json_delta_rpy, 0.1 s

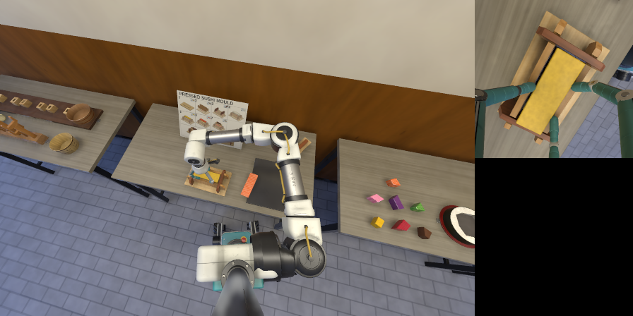R 418 154 84, 1 1 -100, -94 34 -1, 65, tips 0 -40 200, 33 19 199, -33 19 199. Base. Camera 80 -6 1019, 43 -2 -90, -5 -100 0

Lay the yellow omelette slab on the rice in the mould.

{"arm": {"grip": 0.29, "thumb": {"thumb_x": 0.0, "thumb_y": -3.2, "thumb_z": 0.4}, "index": {"index_x": 1.2, "index_y": 2.0, "index_z": 0.8}, "middle": {"middle_x": -1.0, "middle_y": 1.8, "middle_z": 0.8}}}
